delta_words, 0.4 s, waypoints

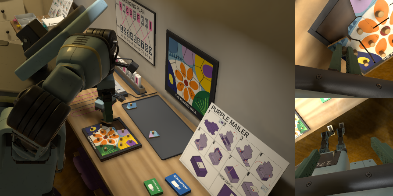R -124 579 849, 0 100 0, 22 0 -97, 110. L -204 1009 1377, -1 100 0, -52 0 -85, 11. Base. Camera 1873, 0 54 84, 100 0 0

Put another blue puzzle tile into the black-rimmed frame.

R right 0 L down 20 near 1 tipaway 0 close 4 B500500500
